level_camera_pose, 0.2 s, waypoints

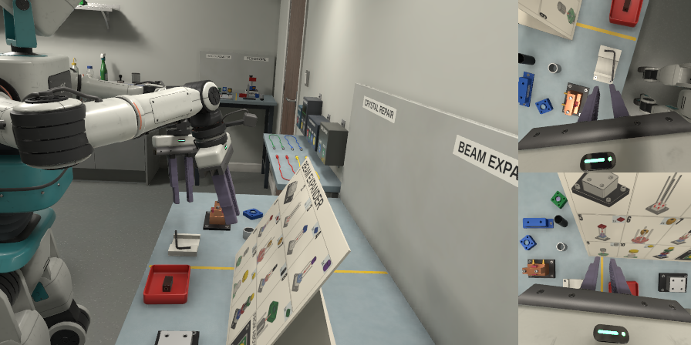R -36 352 773, 27 96 6, -8 9 -99, 24. L -175 395 952, 10 98 -19, -90 1 -44, 24. Base. Camera 497, 2 31 95, 100 -6 0
R491588443527596506492509401024 L456599488510598481410501456024 B500500500

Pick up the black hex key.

R493587432532595507512503401024 L455602477507597478404500471024
